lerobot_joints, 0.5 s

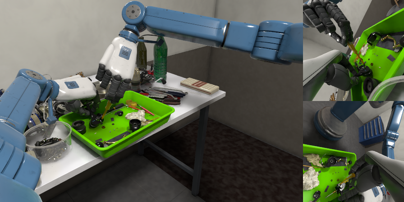R joints 74 37 -67 72 106 -85 -117, 845 -200 145, 43 21 -88, -73 65 -20, 0, tips 21 54 176, 33 81 178, 8 68 174, -14 61 80, -31 59 72. L joints 67 -1 -55 33 104 -54 -100, 960 -166 53, 39 -37 -84, 19 93 -32, 0, tips 24 -53 176, 25 -80 178, 9 -64 89, -14 -61 79, -31 -59 73. Torso joints 292. Camera 205 203 492, 66 -61 -44, -68 -74 0
{"right_j1.pos": 74.4, "right_j2.pos": 36.9, "right_j3.pos": -67.2, "right_j4.pos": 72.1, "right_j5.pos": 105.5, "right_j6.pos": -84.9, "right_j7.pos": -117.1, "right_grip.pos": 0, "right_thumb_x.pos": 20.6, "right_thumb_y.pos": 53.9, "right_thumb_z.pos": 175.5, "right_index_x.pos": 33.5, "right_index_y.pos": 81.3, "right_index_z.pos": 178.1, "right_middle_x.pos": 8.4, "right_middle_y.pos": 68.0, "right_middle_z.pos": 173.7, "right_ring_x.pos": -14.2, "right_ring_y.pos": 60.7, "right_ring_z.pos": 79.7, "right_little_x.pos": -31.1, "right_little_y.pos": 59.3, "right_little_z.pos": 72.3, "left_j1.pos": 66.7, "left_j2.pos": -1.1, "left_j3.pos": -54.7, "left_j4.pos": 32.9, "left_j5.pos": 104.2, "left_j6.pos": -53.7, "left_j7.pos": -100.4, "left_grip.pos": 0, "left_thumb_x.pos": 23.6, "left_thumb_y.pos": -53.3, "left_thumb_z.pos": 176.3, "left_index_x.pos": 24.9, "left_index_y.pos": -80.1, "left_index_z.pos": 177.5, "left_middle_x.pos": 9.4, "left_middle_y.pos": -64.5, "left_middle_z.pos": 89.4, "left_ring_x.pos": -14.3, "left_ring_y.pos": -60.8, "left_ring_z.pos": 79.4, "left_little_x.pos": -31.2, "left_little_y.pos": -59.4, "left_little_z.pos": 72.6, "t1.pos": 292.1}

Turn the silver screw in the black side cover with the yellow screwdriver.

{"right_j1.pos": 77.4, "right_j2.pos": 33.9, "right_j3.pos": -71.4, "right_j4.pos": 72.0, "right_j5.pos": 98.8, "right_j6.pos": -92.6, "right_j7.pos": -130.9, "right_grip.pos": 0, "right_thumb_x.pos": 30.7, "right_thumb_y.pos": 74.0, "right_thumb_z.pos": 168.4, "right_index_x.pos": 29.1, "right_index_y.pos": 60.8, "right_index_z.pos": 169.9, "right_middle_x.pos": 8.1, "right_middle_y.pos": 64.9, "right_middle_z.pos": 171.9, "right_ring_x.pos": -14.9, "right_ring_y.pos": 60.4, "right_ring_z.pos": 79.9, "right_little_x.pos": -30.5, "right_little_y.pos": 59.3, "right_little_z.pos": 72.3, "left_j1.pos": 66.5, "left_j2.pos": -1.4, "left_j3.pos": -54.8, "left_j4.pos": 32.4, "left_j5.pos": 104.1, "left_j6.pos": -53.8, "left_j7.pos": -100.6, "left_grip.pos": 0, "left_thumb_x.pos": 29.9, "left_thumb_y.pos": -76.7, "left_thumb_z.pos": 168.0, "left_index_x.pos": 27.7, "left_index_y.pos": -54.3, "left_index_z.pos": 166.4, "left_middle_x.pos": 9.4, "left_middle_y.pos": -64.5, "left_middle_z.pos": 89.4, "left_ring_x.pos": -14.8, "left_ring_y.pos": -60.7, "left_ring_z.pos": 79.2, "left_little_x.pos": -30.6, "left_little_y.pos": -59.3, "left_little_z.pos": 72.8, "t1.pos": 291.3}
